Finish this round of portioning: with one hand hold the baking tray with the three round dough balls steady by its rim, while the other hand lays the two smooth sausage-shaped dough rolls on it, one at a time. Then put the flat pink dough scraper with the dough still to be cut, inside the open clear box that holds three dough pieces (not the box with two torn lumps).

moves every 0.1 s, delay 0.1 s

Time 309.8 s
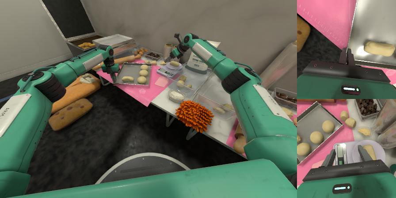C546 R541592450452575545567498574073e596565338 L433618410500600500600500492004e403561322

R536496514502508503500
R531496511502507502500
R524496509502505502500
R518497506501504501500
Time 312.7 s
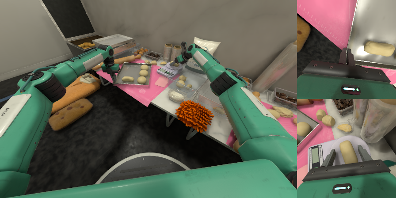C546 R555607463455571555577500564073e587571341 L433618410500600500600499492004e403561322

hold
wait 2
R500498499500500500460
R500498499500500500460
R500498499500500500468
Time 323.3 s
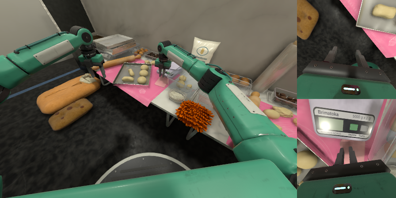C546 R526615423500600500589500455016e573569343 L423590382501600500600499492060e374550304

R499504497500501500500
R500503497
R500504498500501500500e500499500
R500504498
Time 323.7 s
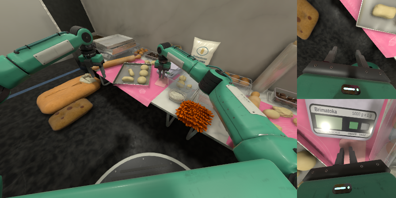C546 R526617422500600500589500454016e574570343 L423590382501600500600499492060e374550304

R500504499500501500500
R500504499
R500504499
R500499499
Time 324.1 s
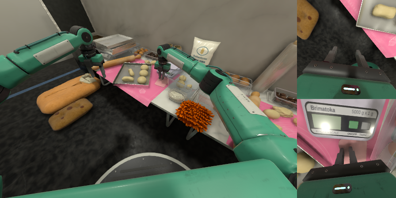C546 R525619422500600500588500453016e574570343 L423590382501600500600499492060e374549304

hold
hold
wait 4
R498499501
R494500504
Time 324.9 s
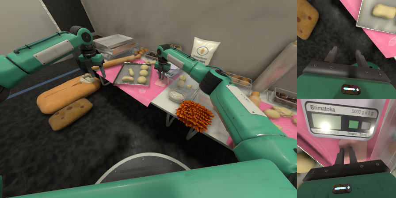C546 R525619422500600500588500453016e574570343 L423590382501600500600499492060e374549304

R491500507
R489500508
R490500507
R492500506
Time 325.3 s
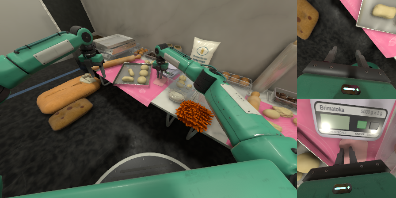C546 R521619425500600500588499453016e567569344 L423590382501600500600499492060e374549304

R495500503
R498500501
hold
hold
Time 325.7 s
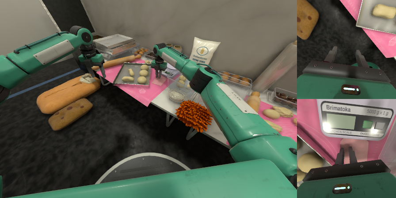C546 R519619426500600500588499453016e562568344 L423590382501600500600499492060e374549304

R501496498
R501492497500501500540
R502490495501501501540
R503491492501500501540
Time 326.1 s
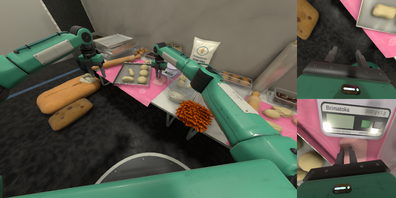C546 R520617426500600500588500452027e563568344 L423590382501600500600499492060e374549304

R506494490500500500540
R504496490500500500540
R504498491500500500530
R503498493
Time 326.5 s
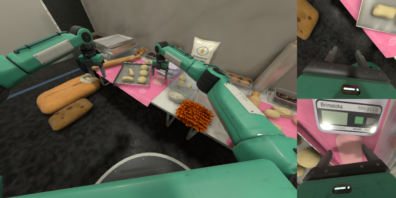C546 R521615422500600501588500452107e572569344 L423590382501600500600499492060e374549304

R502498496
hold
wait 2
R502501500
R503502501
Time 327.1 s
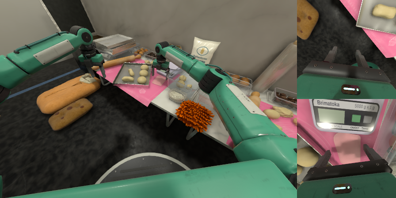C546 R522615421500600501588500452107e573569343 L423590382501600500600499492060e374549304

R504503502500501500500
R503503502
R502503501
R502503501499500500500
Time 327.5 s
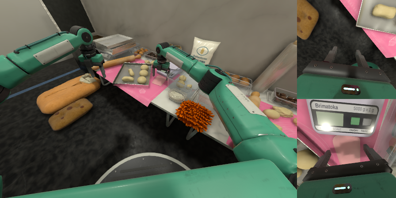C546 R523616422500600500587500451107e573570343 L423590382501600500600499492060e374549304

R502504501
R501504500
R501504500
R501504500
